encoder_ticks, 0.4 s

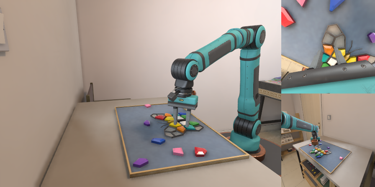R joints -18 11 98 0 71 155, 718 216 53, 0 0 -100, 68 -73 0, 39. Camera 1084 787 355, -30 -92 -26, -95 31 0
1841,2171,3165,2048,2855,3811,39

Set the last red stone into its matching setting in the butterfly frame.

1808,2187,3134,2046,2871,3352,55
